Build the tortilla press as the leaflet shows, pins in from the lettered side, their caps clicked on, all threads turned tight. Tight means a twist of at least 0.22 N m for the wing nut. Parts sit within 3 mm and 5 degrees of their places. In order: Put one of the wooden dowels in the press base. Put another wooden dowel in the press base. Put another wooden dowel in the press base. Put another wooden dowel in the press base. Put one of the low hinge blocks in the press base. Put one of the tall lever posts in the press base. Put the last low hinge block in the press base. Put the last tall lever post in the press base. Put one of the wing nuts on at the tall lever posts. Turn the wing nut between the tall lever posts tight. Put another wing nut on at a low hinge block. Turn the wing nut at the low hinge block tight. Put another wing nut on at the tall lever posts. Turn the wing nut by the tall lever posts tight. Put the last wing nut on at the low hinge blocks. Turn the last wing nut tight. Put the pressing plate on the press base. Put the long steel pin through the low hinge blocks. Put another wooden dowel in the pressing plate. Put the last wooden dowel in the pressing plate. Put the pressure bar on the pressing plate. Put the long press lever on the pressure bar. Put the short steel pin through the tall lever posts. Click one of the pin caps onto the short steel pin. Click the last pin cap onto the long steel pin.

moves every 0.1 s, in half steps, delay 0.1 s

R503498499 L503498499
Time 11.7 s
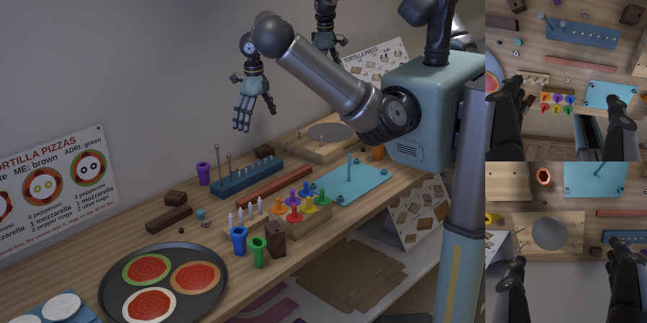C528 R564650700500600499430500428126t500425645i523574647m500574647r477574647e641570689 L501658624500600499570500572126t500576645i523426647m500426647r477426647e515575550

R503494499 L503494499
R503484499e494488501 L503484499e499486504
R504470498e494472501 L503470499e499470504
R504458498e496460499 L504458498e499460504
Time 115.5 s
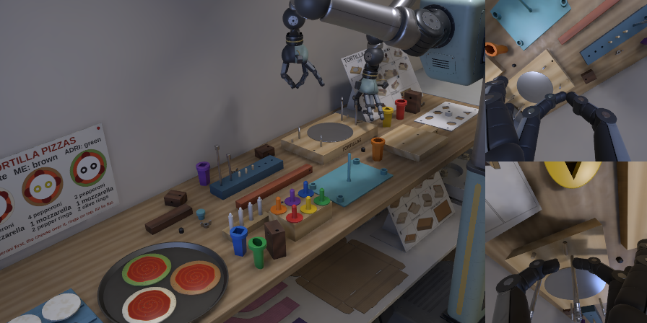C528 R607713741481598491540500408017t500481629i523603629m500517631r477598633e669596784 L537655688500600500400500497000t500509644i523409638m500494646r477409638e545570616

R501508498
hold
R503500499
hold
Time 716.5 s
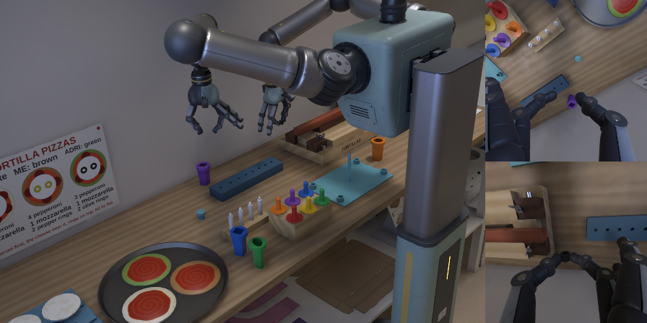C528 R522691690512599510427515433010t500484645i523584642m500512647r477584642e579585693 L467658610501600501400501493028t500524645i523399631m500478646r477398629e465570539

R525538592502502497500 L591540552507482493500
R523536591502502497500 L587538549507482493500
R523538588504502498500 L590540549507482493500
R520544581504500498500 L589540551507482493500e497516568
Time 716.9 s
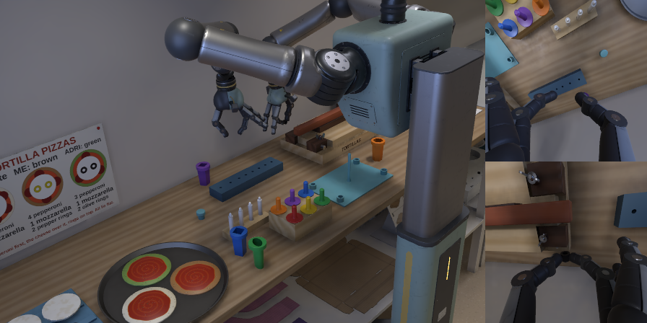C528 R527700710515598511427518434009t500485645i523584642m500512646r477584642e580592695 L486667621505600506402506480028t500524645i523399631m500478646r477398629e464573551

R518548573502500497500t500505498e489556498 L588542552509482494500e501516573
R513540545m500493497 L586540551508482496500
R508530520i500499500 L587542549508482496500
R502516504e495530497 L587540549509482494500
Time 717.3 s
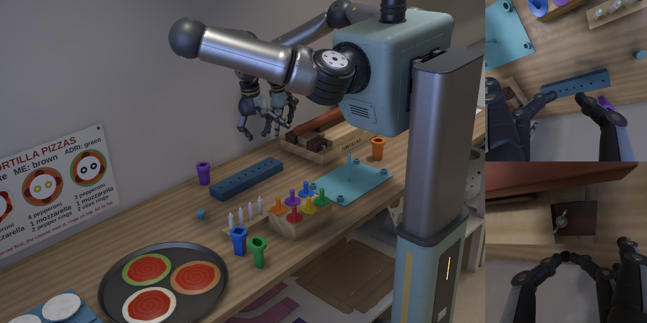C528 R530710723517598512427520435009t500485645i523584642m500512646r477584642e579600695 L505677633507599511406510467028t500524645i523399631m500478646r477398629e465577568

R502508497e498524499 L587542549509482494500e518532584
Ri500501500m500494498 L586542548508482496500e524532589
R503498499502500501500 L586542551509482497500e532538592
L585544550509482497500e535542584
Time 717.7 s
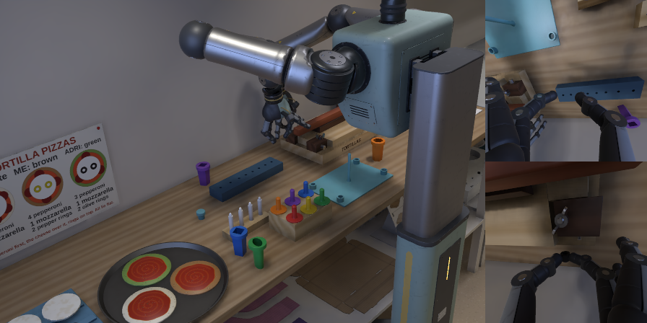C528 R530711724516598512427520435009t500485645i523584642m500512646r477584642e580603695 L523686644508598518412516455028t500524645i523399631m500478646r477398629e470584587

L586542551509484497500e544544585
L583544549509484497500e549550581
L583546549509482497500e552550574
L583548549509482497500e560550572
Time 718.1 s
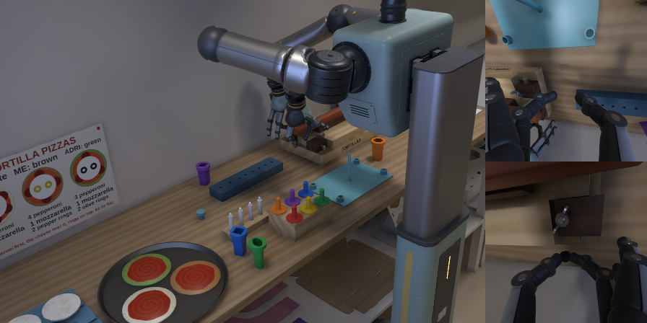C528 R530712724516598513427521435009t500485644i523584643m500512646r477584642e580603696 L544698657507596526420521444028t500524645i523399631m500478646r477398629e481594606

L580548549508484498500
L573552552507486500500
L564558548506490499500
L539548536
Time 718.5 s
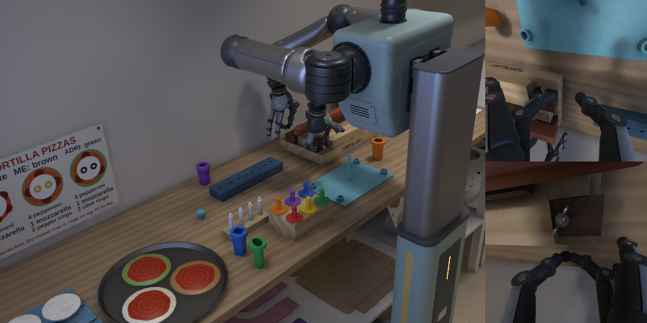C528 R530712724516598512427520435009t500485644i523584643m500512646r477584642e580603696 L558708667505595531426524437028t500524645i523399631m500478646r477398629e496606619

L514536522
L499522509
L494512501
hold
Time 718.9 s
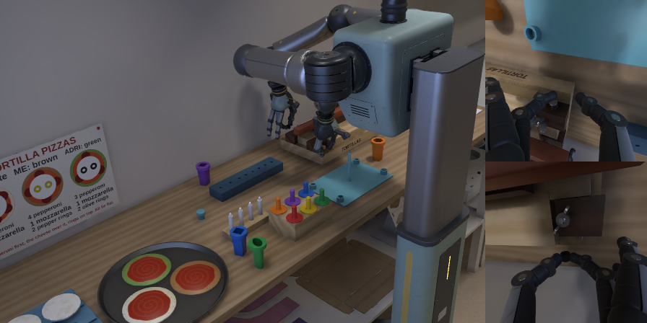C528 R530712724516598512427520435009t500485644i523584643m500512646r477584642e580603696 L562715672505595532427525437028t500523645i523399631m500478646r477398629e499611621

hold
L501498498
hold
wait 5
R500498493 L498498496
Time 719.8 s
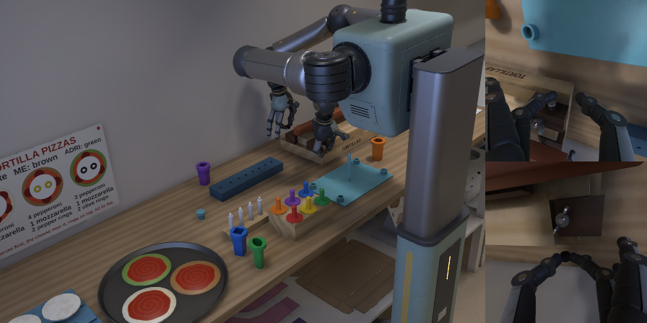C528 R530712724516598512427520435009t500485644i523584643m500512646r477584642e580603695 L561716672506595532427526437028t500523645i523399631m500478646r477398629e499611620

hold
hold
L501498496
hold
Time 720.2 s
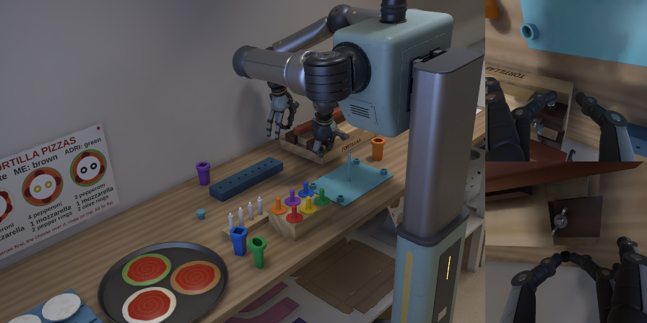C528 R530712723516598512427520435009t500485644i523584643m500512646r477584642e580603695 L561716672506595532427526437028t500523645i523399631m500478646r477398629e498611620

R501498496
R497502491 L499502502
R493508481 L497504508e505496503
R491512477 L497504512502498501500e507498504
R492514476 L497504512
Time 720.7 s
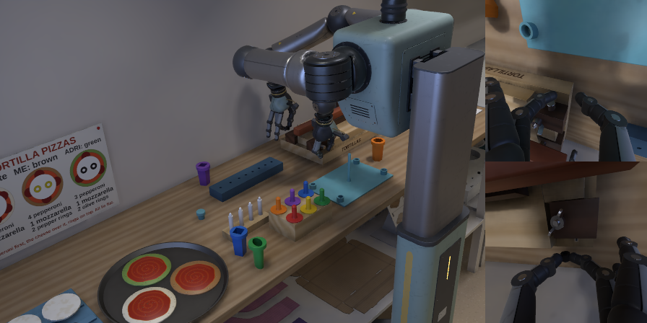C528 R528713721516598512427520435009t500485644i523584643m500512646r477584642e578604694 L560716674505595532427526436028t500523645i523399631m500478646r477398629e499610621

R496512481 L497504508
R498508484498500499500 L497500505
R500504490 L496498502
R502504494 L496498502
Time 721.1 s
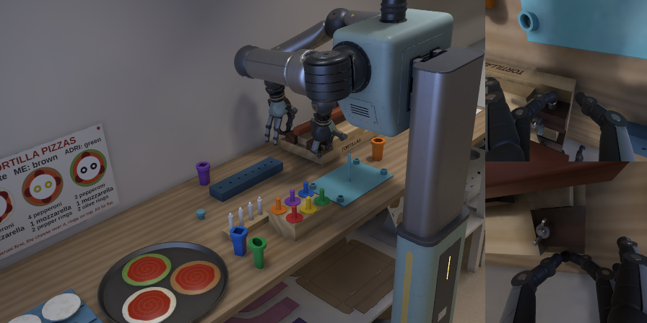C528 R527716718517598512427520435009t500485644i523584643m500512646r477584642e577606693 L560717675505595532427526436028t500523645i523399631m500478646r477398629e500611621

R503502495
hold
hold
R505496496
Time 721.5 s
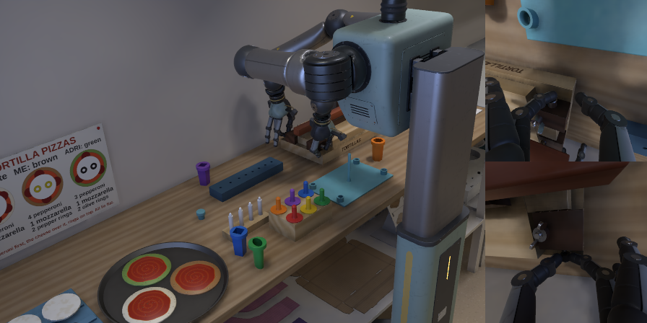C528 R528717717517598512427520435009t500485644i523584643m500512646r477584642e577606693 L559717676505595532427526436028t500523645i523399631m500478646r477398629e500611621

R506496494
R504496493
hold
R503496495
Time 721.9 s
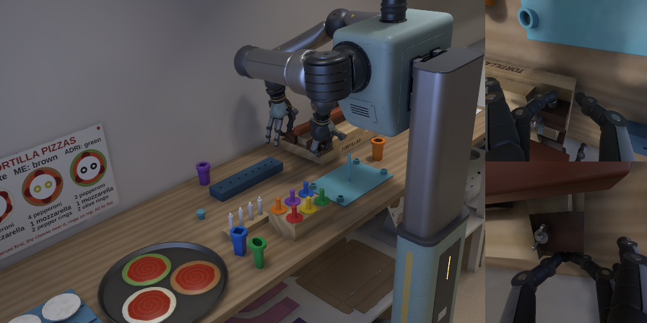C528 R528716717517598512427520435009t500485644i523584643m500512646r477584642e578606694 L559717676505594532427526436028t500523645i523399631m500478646r477398629e500611621

R504496493
R504496493
R504498493
R506498492
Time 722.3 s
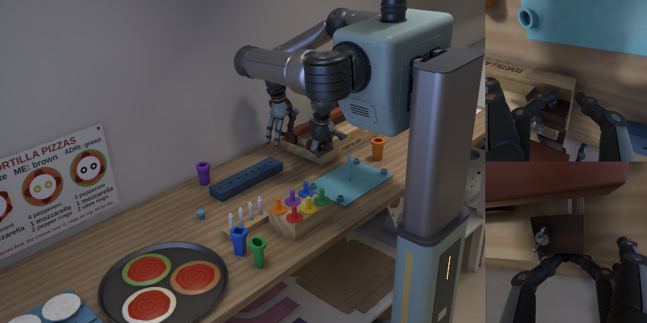C528 R529716716517598512427520435009t500485644i523584643m500512646r477584642e579605694 L559717676505594532427526436028t500523645i523399631m500478646r477398629e500611621

R506498492
R506498494
R506498494
R503498495
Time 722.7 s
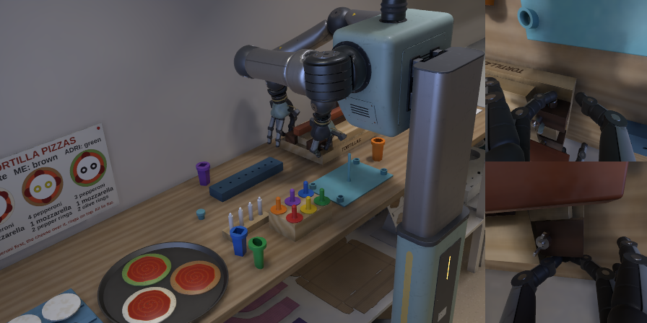C528 R530716715517598512427520435009t500485644i523584643m500512646r477584642e580605695 L559717676505594532427526436028t500523645i523399631m500478646r477398629e500611621

hold
Rt500504499i500500499m500492497r500501500
hold
Ri500499500r500499500
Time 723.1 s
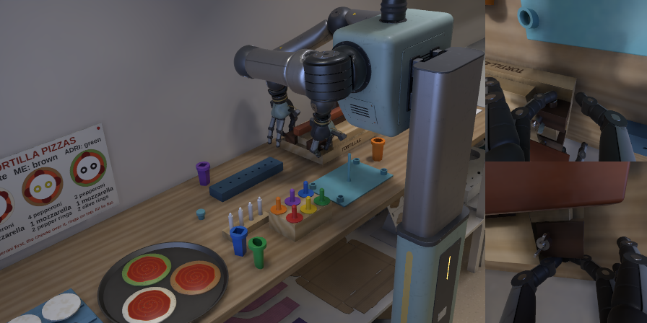C528 R530716715517598512427520435009t500485645i523583642m500512646r477584642e580605695 L559717676505595532427526436028t500523645i523399631m500478646r477398629e500611621

Rt500505498m500492497r500499500
Rt500506498i500498501r500499500
Rm500491497r500498501
Ri500497502r500497502
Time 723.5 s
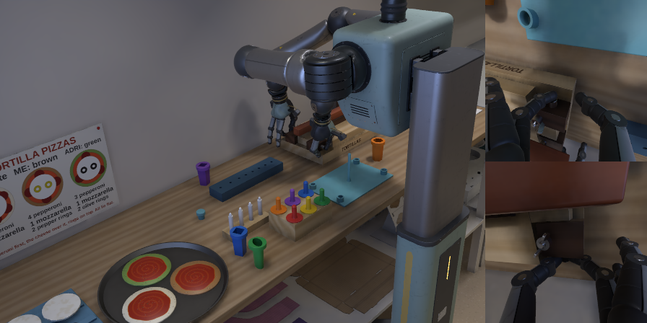C528 R530716715517598512427520435008t500485645i523582643m500511646r477583643e579605695 L559717676505595532427526436028t500523645i523399631m500478646r477398629e500611621

Rt500506498m500491496r500496502
Ri500497502
Rt500507498m500490496r500497501
hold
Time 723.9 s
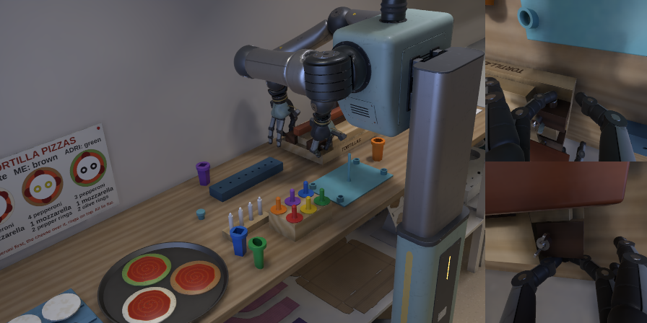C528 R530716715517598512427520435008t500485645i523579645m500511646r477578645e579605695 L559717676505594532427526436028t500523645i523399631m500478646r477398629e500611621

Rt500507497i500499500
Rm500490496
hold
Rt500507497m500489495
hold
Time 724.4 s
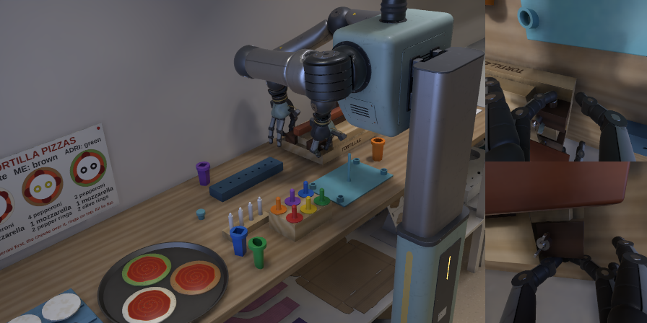C528 R530716715517598512427520435008t500485645i523578645m500511646r477578645e580605695 L559717676505595532427526436028t500523645i523399631m500478646r477398629e500611621

Rt500508497
Rm500488495
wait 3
Rt500509497
Rm500487495
Rm500487494
hold
Rt500510496m500486494
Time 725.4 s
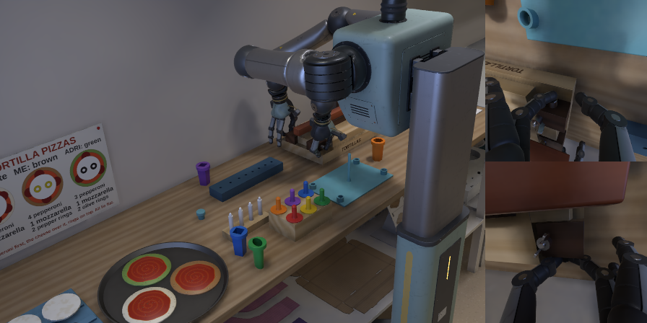C528 R530716715517598512427520435007t500486645i523578645m500511646r477578645e580605695 L559717676505595532427526436028t500523645i523399631m500478646r477398629e500611621

hold
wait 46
Rt500511495
hold
hold
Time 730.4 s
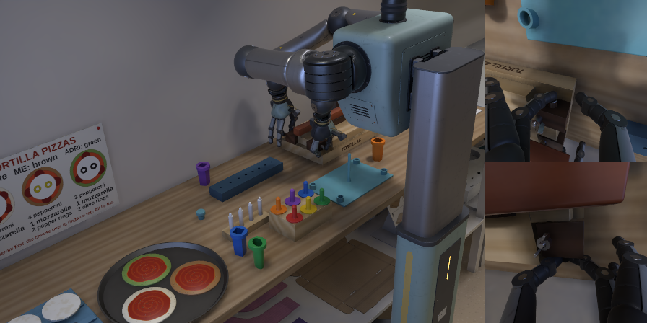C528 R530716715517598512427520435007t500486644i523578645m500511646r477578645e580605695 L559717676505595532427526436028t500523645i523399631m500478646r477398629e500611621

hold
hold
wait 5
R503498495t500513494m500481491 L497500501
R504498493t500514494m500480491 L496500502
